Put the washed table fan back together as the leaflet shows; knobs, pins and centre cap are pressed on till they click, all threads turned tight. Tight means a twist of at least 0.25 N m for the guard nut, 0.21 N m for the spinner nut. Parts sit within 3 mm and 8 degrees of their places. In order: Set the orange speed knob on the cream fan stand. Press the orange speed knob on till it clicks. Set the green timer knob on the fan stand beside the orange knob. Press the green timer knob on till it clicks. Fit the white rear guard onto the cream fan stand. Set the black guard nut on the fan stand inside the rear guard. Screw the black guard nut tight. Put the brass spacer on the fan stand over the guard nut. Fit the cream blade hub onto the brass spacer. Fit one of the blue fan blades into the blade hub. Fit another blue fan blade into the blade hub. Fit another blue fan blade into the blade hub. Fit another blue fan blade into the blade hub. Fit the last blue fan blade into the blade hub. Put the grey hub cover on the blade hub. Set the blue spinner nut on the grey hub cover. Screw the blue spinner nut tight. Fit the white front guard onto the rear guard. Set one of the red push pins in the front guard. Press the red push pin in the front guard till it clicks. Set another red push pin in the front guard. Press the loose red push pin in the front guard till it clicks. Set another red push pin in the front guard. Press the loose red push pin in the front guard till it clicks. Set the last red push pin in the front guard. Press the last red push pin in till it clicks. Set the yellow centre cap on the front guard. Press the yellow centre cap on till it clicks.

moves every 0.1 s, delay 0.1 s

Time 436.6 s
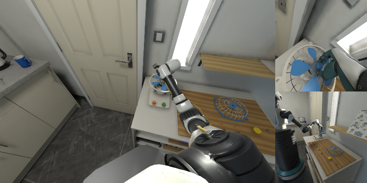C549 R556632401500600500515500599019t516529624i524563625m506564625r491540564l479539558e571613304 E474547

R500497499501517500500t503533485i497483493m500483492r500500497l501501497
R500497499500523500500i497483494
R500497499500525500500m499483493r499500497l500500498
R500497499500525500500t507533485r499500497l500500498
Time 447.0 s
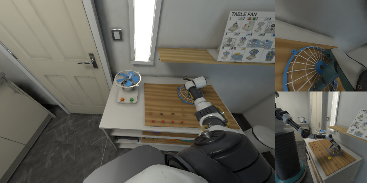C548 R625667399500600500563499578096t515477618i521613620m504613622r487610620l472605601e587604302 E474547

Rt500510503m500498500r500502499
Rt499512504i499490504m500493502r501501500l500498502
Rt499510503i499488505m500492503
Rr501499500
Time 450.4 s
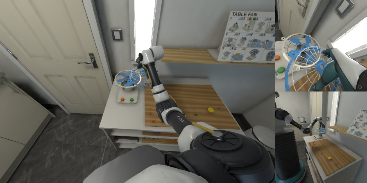C549 R508616403500600499448501585096t515481619i522614621m505613622r488612619l472604603e534606317 E474547

R437498515501480501500
R445498513501482501500r501501499
R455498510501485501500
R473498505
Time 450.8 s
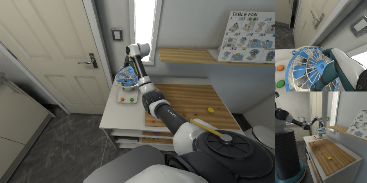C549 R488616408500600500430500571096t515481619i521614620m505614622r488613618l472604603e522597320 E474547

R489497501501497500500t500510502r500502499
hold
hold
hold
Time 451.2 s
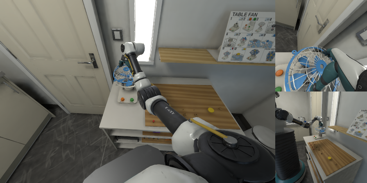C549 R482616410500600501425499566096t516482619i521614620m504614622r488614617l472604603e518592322 E474547

R499498499
R500499499499500501500
R503504500497500503500
R507511500495501505500
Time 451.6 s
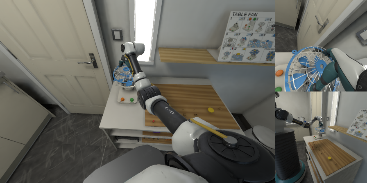C549 R482617410498600499425499566096t516482619i521614620m504614622r488615617l472604603e519592322 E474547

R506516500t497509502i499486504
R503516499
R500510499
hold
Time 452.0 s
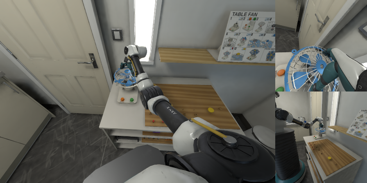C549 R483623410495600496425499566096t515481619i522614620m504614622r488615617l472604603e521593322 E474547

Rt499509503i498487505r500498501
hold
R500497498
Rt500512503i499488504m500494501
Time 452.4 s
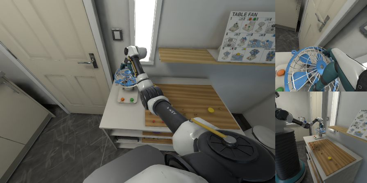C549 R483623410495600496425499566096t515480619i521613621m504613623r487613618l472604603e521593322 E474547

hold
R499501498
R499506498
R498509498501501500500t499510502m501492501r500498501
